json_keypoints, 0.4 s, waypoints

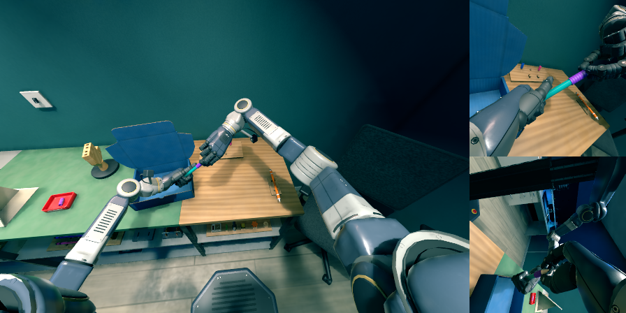R 502 73 1037, -1 73 -68, -96 17 20, 6, tips 14 36 124, 24 58 125, 7 56 125, -10 40 63, -21 40 56. L 479 121 919, -19 -85 -48, -98 18 7, 0, tips 64 -96 79, 23 -46 56, 5 -44 52, -13 -41 47, -28 -38 48. Base. Head -5 48. Camera 113 -5 1482, 66 -6 -74, -9 -100 0
{"right": {"points": [503.2, -14.8, 1118.5, 514.3, 71.0, 1034.3, 488.8, 75.5, 1039.8], "thumb": [14.3, 35.7, 124.2], "index": [24.2, 58.1, 125.3], "middle": [6.5, 56.2, 125.3], "ring": [-9.8, 40.0, 63.3], "little": [-21.0, 39.6, 56.5]}, "left": {"points": [501.4, 223.6, 977.2, 469.0, 122.8, 919.7, 488.7, 119.3, 918.4], "thumb": [64.0, -96.0, 79.4], "index": [22.5, -46.1, 56.3], "middle": [5.4, -43.5, 51.8], "ring": [-12.5, -41.4, 46.7], "little": [-28.1, -38.5, 48.4]}, "base": [0.0, 0.0, 0.000], "head": [-0.088, 0.837]}

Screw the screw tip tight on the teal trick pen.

{"right": {"points": [501.9, -16.2, 1117.8, 504.8, 66.5, 1030.3, 495.7, 78.4, 1043.5], "thumb": [17.3, 48.7, 120.2], "index": [22.2, 50.5, 123.3], "middle": [5.5, 50.7, 122.3], "ring": [-9.8, 40.0, 59.7], "little": [-20.6, 40.7, 53.4]}, "left": {"points": [501.1, 223.0, 977.6, 468.8, 122.3, 920.0, 488.5, 118.8, 918.6], "thumb": [64.1, -96.1, 80.0], "index": [23.5, -47.1, 55.3], "middle": [5.3, -45.0, 52.5], "ring": [-12.5, -42.4, 46.0], "little": [-29.1, -39.5, 47.6]}, "base": [0.1, 0.1, 0.000], "head": [-0.087, 0.836]}
